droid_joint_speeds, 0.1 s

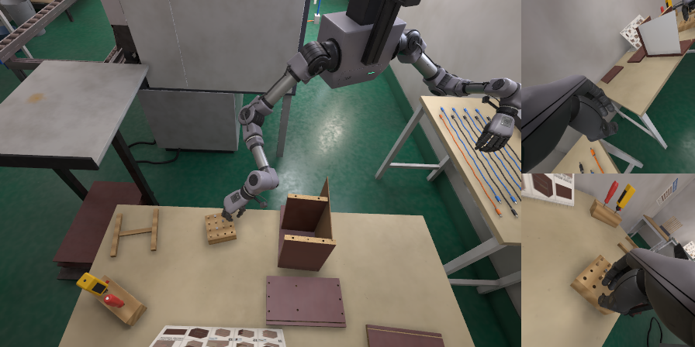R joints -10 48 87 9 -80 94, 348 -673 857, -2 -4 -100, 2 -100 4, 18, tips 15 30 125, 22 63 125, 5 63 125, -11 40 66, -27 38 59. L joints 22 49 111 82 -82 -23, 514 349 1092, 9 -17 -98, -64 74 -19, 19, tips 15 -30 124, 22 -64 126, 5 -64 125, -12 -65 122, -32 -65 109. Torso joints 497. Base. Camera 872 -797 1855, -56 25 -79, 37 93 3

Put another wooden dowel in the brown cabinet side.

[0.54, 0.00, -0.79, 0.17, 0.12, -0.06, 0.80, 0.000, 0.000, 0.000, 0.000, 0.000, 0.000, 0.000, 0.000, 0.000, 0.000, 0.000, 0.000, 0.000, 0.000, 0.000, -0.01, 0.01, 0.01, 0.01, 0.01, 0.00, 0.80, 0.000, 0.000, 0.000, 0.000, 0.000, 0.000, 0.000, 0.000, 0.000, 0.000, 0.000, 0.000, 0.000, 0.000, 0.000, 0.000, 0.000, 0.000, 0.00]
